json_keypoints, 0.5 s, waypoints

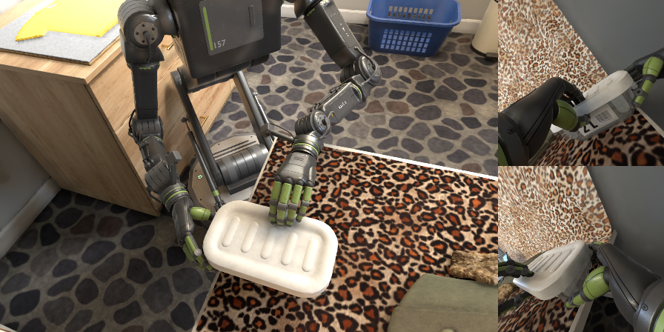R 542 -237 44, 65 70 -30, 76 -63 17, 96, tips 14 -10 124, 21 118 116, 4 93 125, -12 100 122, -28 99 105. L 563 -121 86, 52 -53 -67, -47 48 -74, 27, tips 15 -26 124, 21 -67 125, 4 -69 125, -12 -68 122, -28 -65 109. Camera 881 -280 676, -61 21 -77, 42 90 -9
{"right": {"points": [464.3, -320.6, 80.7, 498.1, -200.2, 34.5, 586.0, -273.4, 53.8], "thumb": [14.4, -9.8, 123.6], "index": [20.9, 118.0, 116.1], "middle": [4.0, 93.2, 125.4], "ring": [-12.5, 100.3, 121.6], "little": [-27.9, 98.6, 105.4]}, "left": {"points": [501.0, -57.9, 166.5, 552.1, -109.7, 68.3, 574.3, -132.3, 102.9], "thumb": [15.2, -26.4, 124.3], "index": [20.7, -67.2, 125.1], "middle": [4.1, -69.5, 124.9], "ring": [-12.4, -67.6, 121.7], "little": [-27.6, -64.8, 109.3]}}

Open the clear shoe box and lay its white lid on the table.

{"right": {"points": [464.3, -321.0, 80.5, 502.3, -204.1, 35.0, 582.3, -270.8, 52.9], "thumb": [13.1, 0.3, 125.7], "index": [21.2, 115.3, 117.7], "middle": [4.4, 87.9, 125.3], "ring": [-12.6, 100.1, 121.7], "little": [-28.4, 100.3, 104.3]}, "left": {"points": [502.1, -58.0, 166.4, 550.8, -107.6, 65.0, 576.9, -133.7, 104.7], "thumb": [15.2, -22.9, 124.4], "index": [21.2, -70.8, 125.4], "middle": [4.1, -71.7, 125.0], "ring": [-12.8, -71.1, 121.7], "little": [-27.6, -68.8, 108.4]}}
